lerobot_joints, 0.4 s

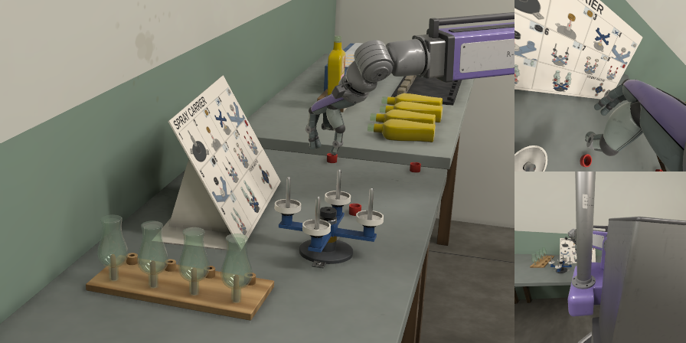R joints -33 87 17 -34 -71 69, 571 230 174, -1 1 -100, 87 -50 -1, 40, tips 15 19 122, 24 74 123, 6 73 123, -8 31 78, -18 32 71. Torso joints 701. Base. Camera 207 1932 720, 27 -90 -33, -96 -30 2
{"j1.pos": -32.7, "j2.pos": 87.1, "j3.pos": 17.3, "j4.pos": -33.6, "j5.pos": -71.4, "j6.pos": 69.2, "grip.pos": 43, "thumb_x.pos": 15.0, "thumb_y.pos": 18.7, "thumb_z.pos": 122.1, "index_x.pos": 23.9, "index_y.pos": 73.9, "index_z.pos": 123.1, "middle_x.pos": 6.4, "middle_y.pos": 73.3, "middle_z.pos": 123.1, "ring_x.pos": -8.3, "ring_y.pos": 31.2, "ring_z.pos": 78.0, "little_x.pos": -18.4, "little_y.pos": 32.1, "little_z.pos": 70.6, "t1.pos": 701.3, "forward.pos": 0.0, "left.pos": 0.0, "turn_left.pos": 0.0}

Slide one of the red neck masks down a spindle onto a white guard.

{"j1.pos": -20.4, "j2.pos": 85.0, "j3.pos": 12.7, "j4.pos": -31.1, "j5.pos": -62.9, "j6.pos": 59.4, "grip.pos": 40, "thumb_x.pos": 15.1, "thumb_y.pos": 21.2, "thumb_z.pos": 122.1, "index_x.pos": 23.8, "index_y.pos": 73.1, "index_z.pos": 123.1, "middle_x.pos": 6.4, "middle_y.pos": 74.2, "middle_z.pos": 123.1, "ring_x.pos": -9.3, "ring_y.pos": 31.2, "ring_z.pos": 78.0, "little_x.pos": -17.6, "little_y.pos": 32.2, "little_z.pos": 69.8, "t1.pos": 701.3, "forward.pos": 0.0, "left.pos": 0.0, "turn_left.pos": 0.0}
